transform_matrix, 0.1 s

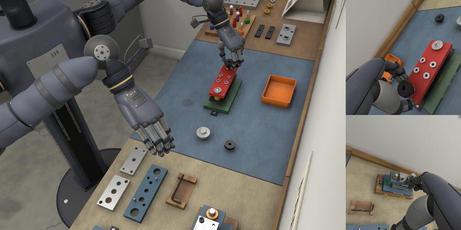R 573 36 312, 0 0 -100, 100 0 0, 96, tips 15 -12 123, 21 106 124, 4 106 125, -13 107 122, -28 104 102. L 390 535 116, 0 0 -100, -99 10 0, 40, tips 15 -19 125, 24 -74 125, 7 -74 125, -10 -40 66, -21 -40 59. Camera 1002 -218 915, -54 40 -74, 68 73 -10
right matrix: 0.000 1.000 0.000 0.573 1.000 0.000 0.001 0.036 0.001 0.000 -1.000 0.312; gripper: 0.096; thumb: 0.015 -0.012 0.123; index: 0.021 0.106 0.124; middle: 0.004 0.106 0.125; ring: -0.013 0.107 0.122; little: -0.028 0.104 0.102
left matrix: -0.103 -0.995 -0.004 0.390 -0.995 0.103 0.005 0.535 -0.004 0.005 -1.000 0.116; gripper: 0.040; thumb: 0.015 -0.019 0.125; index: 0.024 -0.074 0.125; middle: 0.007 -0.074 0.125; ring: -0.010 -0.040 0.066; little: -0.021 -0.040 0.059

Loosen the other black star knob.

right matrix: 0.000 1.000 0.000 0.573 1.000 0.000 0.000 0.037 0.000 0.000 -1.000 0.312
left matrix: -0.460 -0.888 0.000 0.391 -0.888 0.460 0.002 0.535 -0.002 0.001 -1.000 0.115; little: -0.021 -0.039 0.060
